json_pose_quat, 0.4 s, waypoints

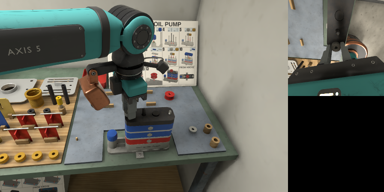R 587 -47 154, 0 -1 -100, -31 -95 1, 27. Camera 337 -333 512, 57 53 -63, 71 -70 5
{"arm": {"position": [0.587, -0.047, 0.154], "rotation": [0.003, 0.988, -0.157, 0.001], "gripper": 0.027}}

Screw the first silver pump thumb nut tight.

{"arm": {"position": [0.587, -0.046, 0.154], "rotation": [-0.001, 0.850, -0.527, 0.001], "gripper": 0.017}}
